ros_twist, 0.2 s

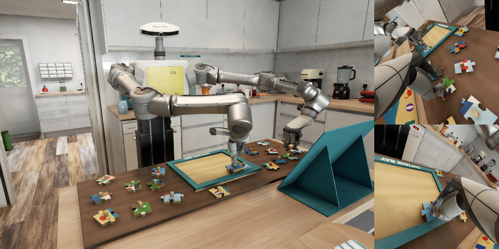R 631 62 58, -5 5 -100, -74 67 7, 0, tips 17 39 135, 17 63 136, 7 47 73, -11 44 65. L 649 368 65, 0 0 -100, 14 99 0, 11, tips 15 -32 134, 17 -70 136, 7 -47 80, -11 -44 71. Base. Camera 1256 -472 412, -86 45 -24, 47 88 -3

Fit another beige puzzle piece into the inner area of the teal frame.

right_twist: {linear: {x: -0.004, y: -0.001, z: -0.003}, angular: {x: 0.00, y: 0.00, z: 0.00}}
right_gripper: {position: 0.001}
right_thumb: {thumb_x: 0.000, thumb_y: 0.000, thumb_z: 0.000}
right_index: {index_x: 0.000, index_y: 0.000, index_z: 0.000}
right_middle: {middle_x: 0.000, middle_y: 0.000, middle_z: 0.000}
right_ring: {ring_x: 0.000, ring_y: 0.000, ring_z: 0.000}
left_twist: {linear: {x: 0.000, y: 0.001, z: -0.018}, angular: {x: 0.00, y: 0.00, z: 0.00}}
left_gripper: {position: 0.011}
left_thumb: {thumb_x: 0.000, thumb_y: 0.000, thumb_z: 0.000}
left_index: {index_x: 0.000, index_y: 0.000, index_z: 0.000}
left_middle: {middle_x: 0.000, middle_y: 0.000, middle_z: 0.000}
left_ring: {ring_x: 0.000, ring_y: 0.000, ring_z: 0.000}
cmd_vel: {linear: {x: 0.000, y: 0.000}, angular: {z: 0.00}}
